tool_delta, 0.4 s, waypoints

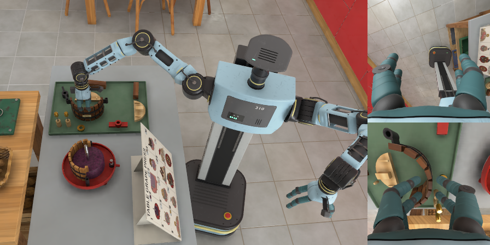R -319 1332 1080, 0 100 0, 11 0 -99, 28, tips 19 -22 131, 19 22 131, -19 22 131, -19 -22 131. L 533 1040 489, 0 100 0, -98 0 20, 112, tips 19 66 131, 19 -66 131, -19 -66 131, -19 66 131. Base. Camera 1453, 9 79 60, 99 -11 0

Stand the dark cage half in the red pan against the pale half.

R500500523500500500499i500500500m500500500r500500500 L500500500500500500500 B500500500
